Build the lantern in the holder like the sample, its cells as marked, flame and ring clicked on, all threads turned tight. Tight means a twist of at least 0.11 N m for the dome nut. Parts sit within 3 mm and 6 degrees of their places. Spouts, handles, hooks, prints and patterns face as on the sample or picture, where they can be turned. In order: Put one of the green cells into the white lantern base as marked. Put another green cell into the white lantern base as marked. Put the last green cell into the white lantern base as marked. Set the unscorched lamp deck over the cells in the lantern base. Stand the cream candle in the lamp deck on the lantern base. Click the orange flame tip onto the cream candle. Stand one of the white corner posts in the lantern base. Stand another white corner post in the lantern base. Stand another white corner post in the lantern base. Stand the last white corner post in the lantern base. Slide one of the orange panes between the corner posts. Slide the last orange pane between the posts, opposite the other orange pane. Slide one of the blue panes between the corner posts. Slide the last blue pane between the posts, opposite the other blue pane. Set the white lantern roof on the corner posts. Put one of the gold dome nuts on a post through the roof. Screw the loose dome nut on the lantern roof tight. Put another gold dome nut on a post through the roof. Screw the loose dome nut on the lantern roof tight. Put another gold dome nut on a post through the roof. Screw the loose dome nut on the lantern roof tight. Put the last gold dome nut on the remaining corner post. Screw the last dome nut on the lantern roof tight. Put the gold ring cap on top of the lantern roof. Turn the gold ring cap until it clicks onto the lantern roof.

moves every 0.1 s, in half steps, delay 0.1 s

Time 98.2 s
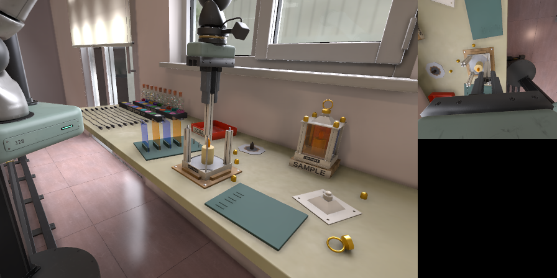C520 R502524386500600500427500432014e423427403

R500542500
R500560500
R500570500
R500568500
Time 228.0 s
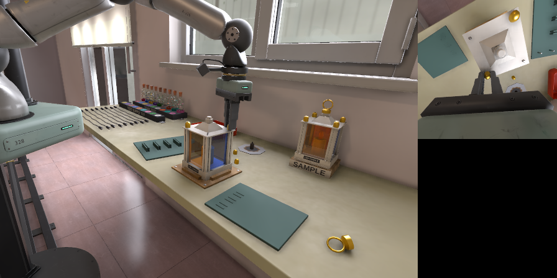C520 R517544400500600500471500596014e437454429

hold
hold
R500500500500500500510
R500500500500500500505
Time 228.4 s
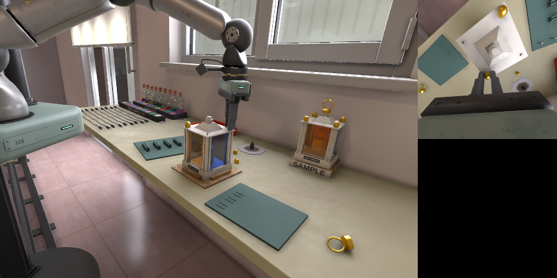C520 R517544400500600500475500597014e437454429

hold
hold
R500500500500492500500
R500500500500452500500
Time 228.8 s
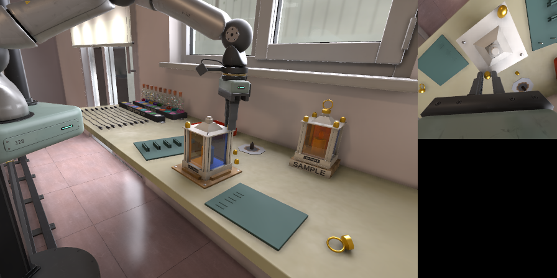C520 R517544400500600500474500597019e437454429

R500500500500412500500
R500500498500394500500
R500500500500390500500e501484478
R500500500500392500500
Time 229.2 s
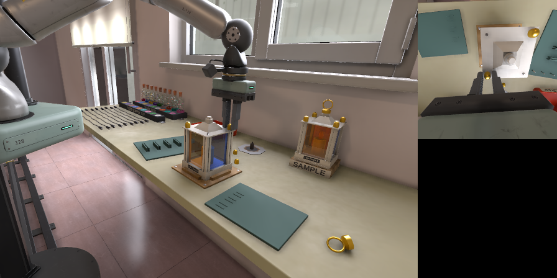C520 R517544400500600500421500561019e437450425

R500500502500392500500
R500500498500390500500
R500498500500390500500
R500500500500390500500
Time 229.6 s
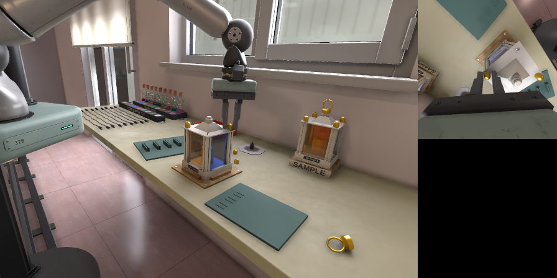C520 R517544400500600500402500482019e438447419

R500500500500390500500
R500500500500390500500
R500500500500392500500e500490474
R500500500500392500500
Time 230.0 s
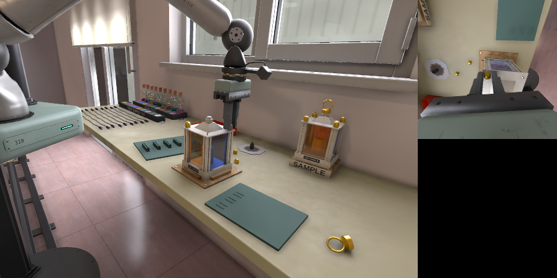C520 R517544400500600500448500415019e438444411

R498500500500390500500
R500500498500390500500
R500500500500390500500
R500500500500390500500
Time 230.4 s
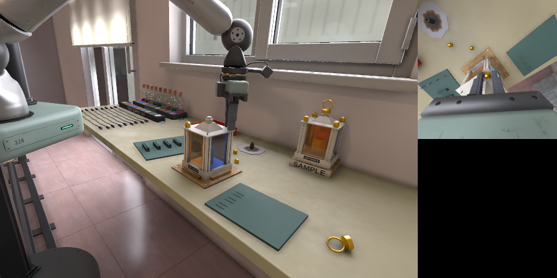C520 R517544400500600500528500404019e438442405

R500500500500392500500e500498474
R500500500500392500500
R500500500500390500500
R500500498500390500500
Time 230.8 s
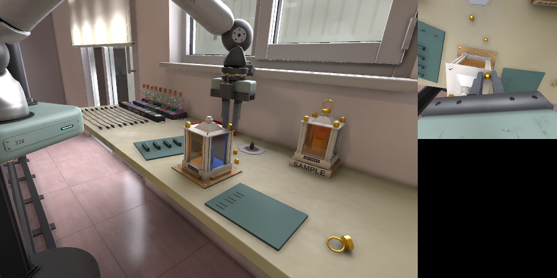C520 R517544400500600500590500457019e438441398

R500500500500392500500
R500500500500392500500
R500500500500390500500
R500500500500390500500
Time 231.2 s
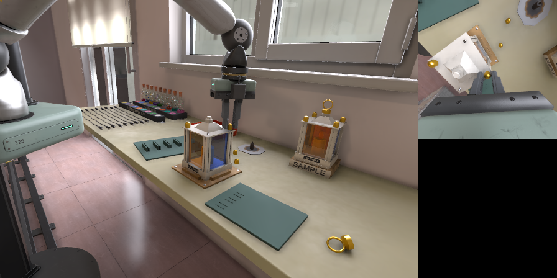C520 R517544400500600500588500548019e439441388

R500500500500392500500e502504473
R500500500500392500500
R500500500500398500500
R500500500500436500500
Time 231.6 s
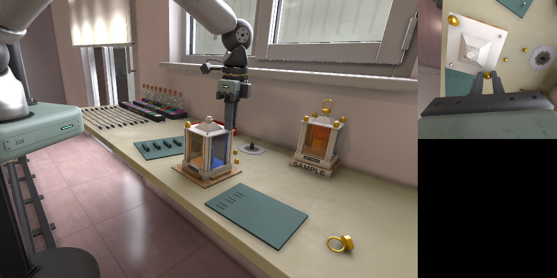C520 R517544400500600500535500594019e439442384

hold
hold
R500500498500500500481
hold
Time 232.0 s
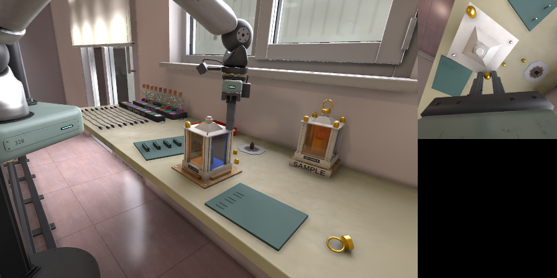C520 R517544400500600500516500599014e439443381

hold
hold
R500500500500508500500
R500500500500548500500
R500500500500588500500
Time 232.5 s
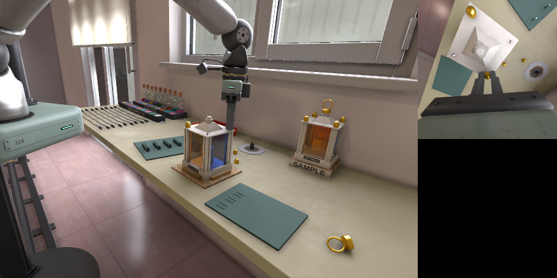C520 R517544400500600500523500597014e439443382

R500500500500606500500
R500500500500610500500
R500500500500610500500e497494537
R500500500500608500500
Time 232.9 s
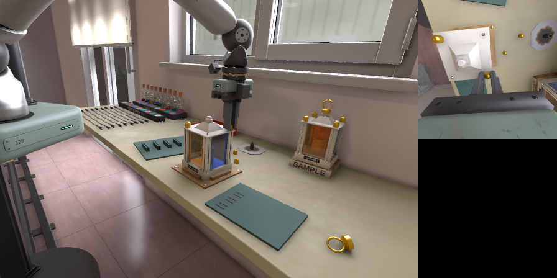C520 R517544400500600500580500559014e439442387

R500500500500608500500
R500500500500610500500
R500500500498610500500
R500500500498608500500
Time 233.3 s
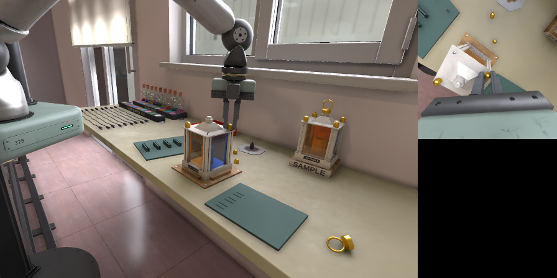C520 R517544400500600500595500470014e438441396

R500500500500608500500
R500500500500610500500e497504537
R500500500500610500500
R500500500500610500500
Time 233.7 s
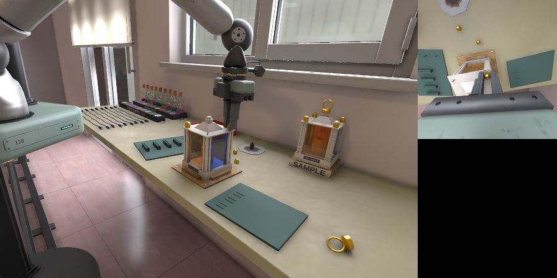C520 R517544400500600500542500409014e438442404

R500500500500610500500
R500500500500608500500
R500500500500608500500e499512536
R500500500500610500500
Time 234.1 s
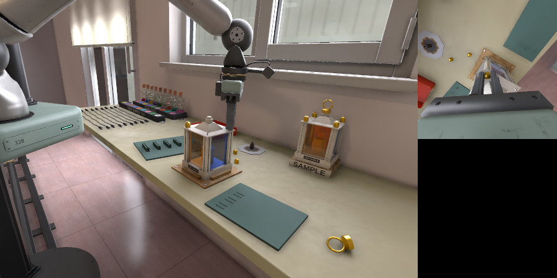C520 R517544400500600500461500408014e438444411

R500500500500610500500
R500500498500610500500
R500500500500610500500
R500500500500608500500
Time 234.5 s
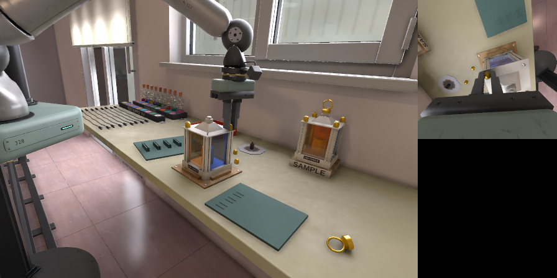C520 R517544400500600500409500459014e437446416

R500500500500608500500e499518535
R500500500500610500500
R500500500500610500500
R500500500500610500500
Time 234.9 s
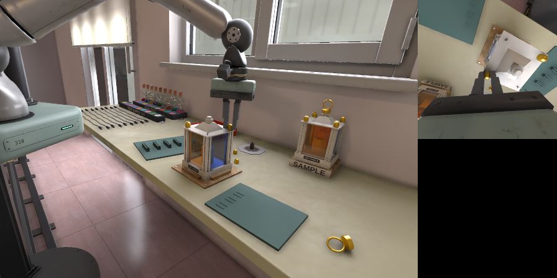C520 R517544400500600501413500549014e437450424

R500500500500608502500
R500500498500600502500
R500500500498562500500e501516520
R500500500498522500500
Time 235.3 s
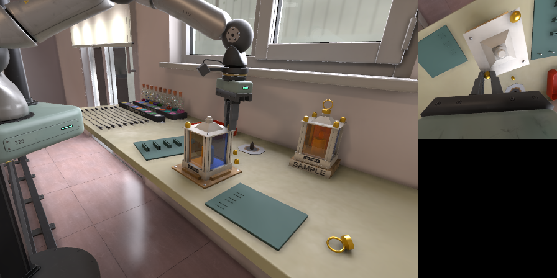C520 R517544400500600501470499596014e438454429

hold
hold
R500500500500500500510
R500500500500500500505
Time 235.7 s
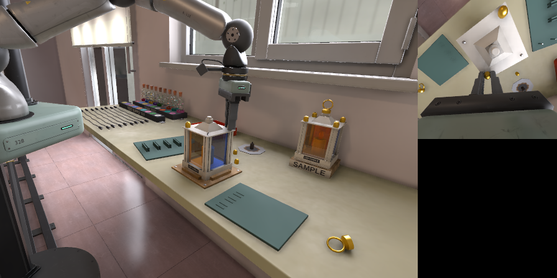C520 R517544400500600500474500597014e438454429

hold
hold
R500500500500492500500
R500500500500452500500
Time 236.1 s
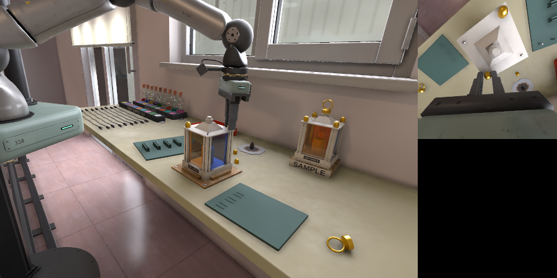C520 R517544400500600500474500596019e438454429

R500500500500412500500
R500500498500394500500
R500500500500392500500e498482476
R500500500500390500500
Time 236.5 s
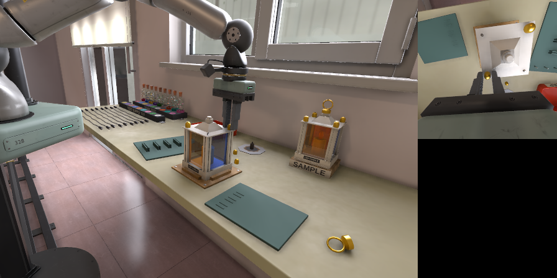C520 R517544400500600500427500568019e438451425

R498500500500390500500
R500500498500390500500
R500500500500390500500
R500500500500392500500e502488473
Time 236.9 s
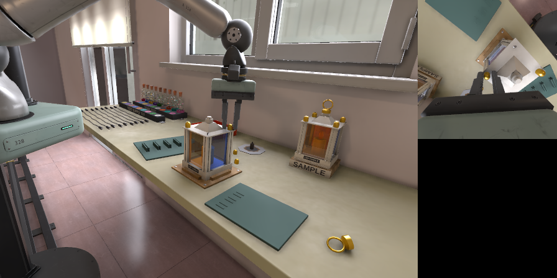C520 R517544400500600500402500481019e437446417

R500500500500392500500
R500500500500390500500
R500500500500390502500
R500500500500390502500
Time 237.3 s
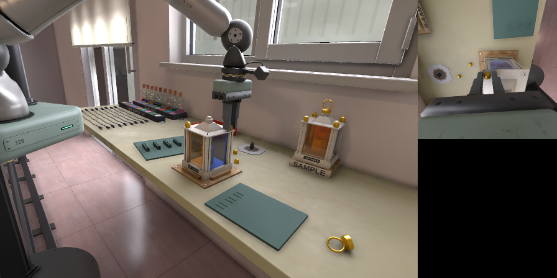C520 R517544400500600500440500420019e437444412

R500500500500390500500
R500498500500392500500
R500500500500392500500e500494474
R500500500500390500500
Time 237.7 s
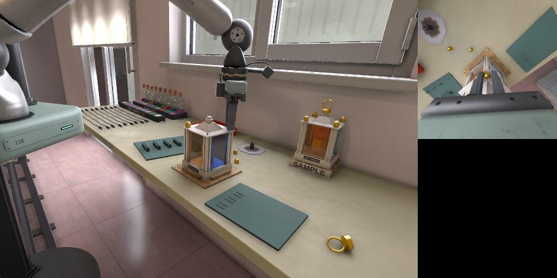C520 R517544400500600500519500402019e438442404

R500500500500390500500
R500500500500390500500
R500500500500392500500
R500500500500392500500
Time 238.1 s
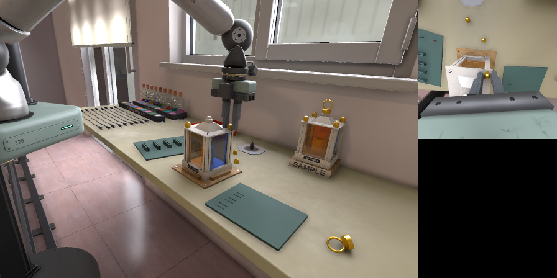C520 R517544400500600500586500448019e438441398

R500500500500390500500
R500500500500390500500e502502473
R500500500500392500500
R500502500500392500500
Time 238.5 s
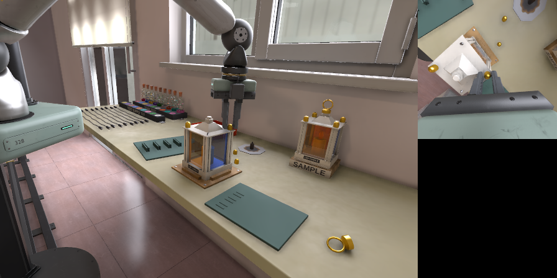C520 R517544400500600500596500529019e439441391

R500502498500390500500
R500500500500390500500
R500500500500398500500
R500500500500438500500
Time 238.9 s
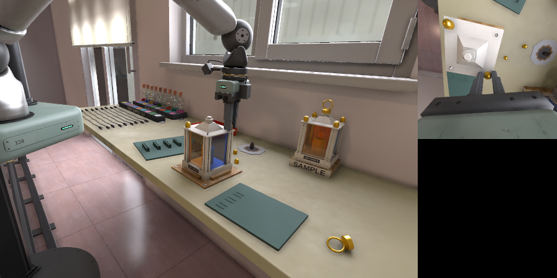C520 R517544400500600500542500591019e439442383

hold
R500500500500498500500
R500500500500500500481
hold
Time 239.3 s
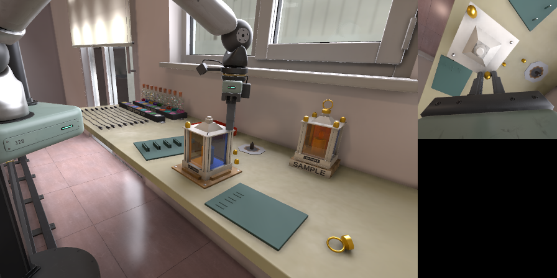C520 R517544400500600500516500599018e440443381

hold
hold
R500500500500508500500
R500500500500546500500
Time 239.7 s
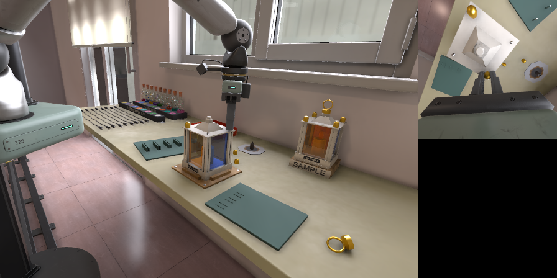C520 R517544400500600500516500599014e440443381

R500500500500588500500
R500500500500606500500e497492537
R500500500500608500500
R500500500500610500500
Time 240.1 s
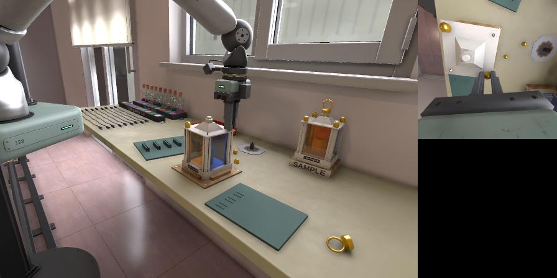C520 R517544400500600500573500569014e439441388

R500500500500610500500
R500500500500610500500
R500500500500612500500
R500500500500610500500
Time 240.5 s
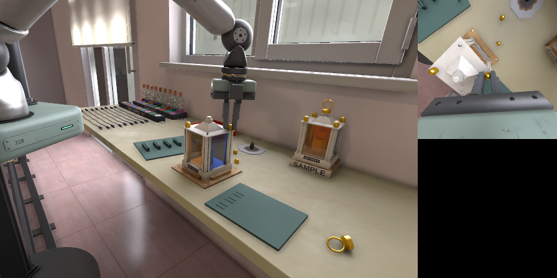C520 R517544400500600500600500502015e439441393

R500500500500610500500e498502539
R500500500500612500500
R500500500500610500500
R500500500500610500500
